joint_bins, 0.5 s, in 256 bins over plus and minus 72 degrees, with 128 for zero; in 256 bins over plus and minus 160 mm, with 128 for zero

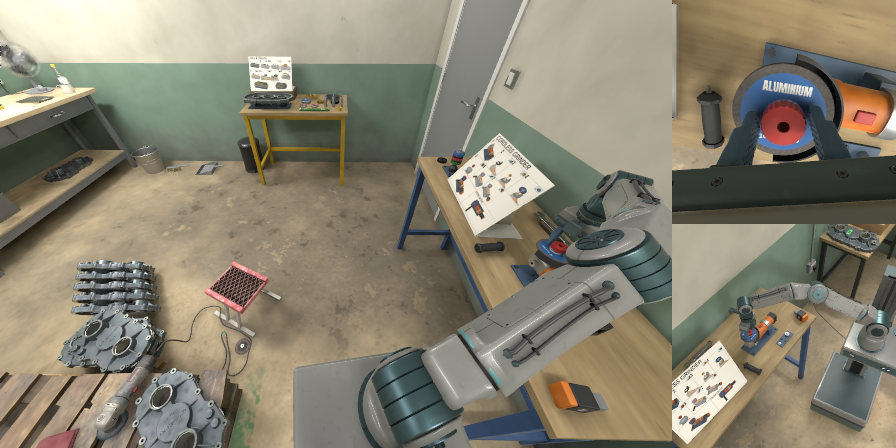R joints 78 59 38 48 -32 80 -149, 362 -613 156, 1 0 -100, -99 -15 -1, 47. Torso joints 538. Base. Camera 5 139 703, 71 -10 -70, -14 -99 0

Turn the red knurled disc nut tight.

128 128 128 128 128 128 123 55 128 128 128 128
